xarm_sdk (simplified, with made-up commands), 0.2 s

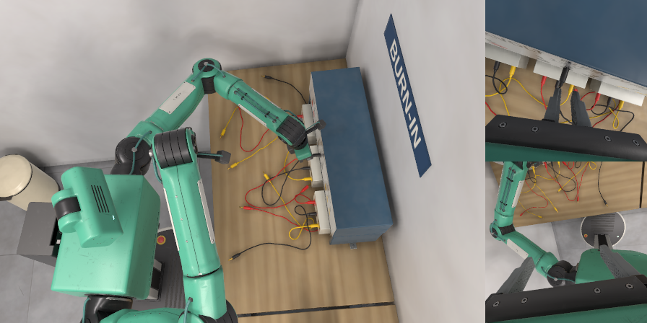R 313 147 650, -3 26 -97, 11 -96 -26, 110. L 623 373 195, 32 3 -95, 27 -96 6, 17. Base. Camera 529 -246 1611, -9 38 -92, 100 5 -8
right.set_servo_cartesian([313.5, 147.0, 650.2, -164.9, 0.0, 6.6])
right.set_gripper_position(850)
left.set_servo_cartesian([623.4, 372.9, 194.6, 176.5, -18.3, 16.5])
left.set_gripper_position(132)
base.move(0.0, 0.0, 0.0)

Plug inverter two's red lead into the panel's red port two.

right.set_servo_cartesian([314.0, 146.7, 650.1, -164.9, 0.0, 6.6])
left.set_servo_cartesian([599.5, 333.3, 201.2, 176.4, -8.2, 29.0])
base.move(0.3, 0.0, 0.0)
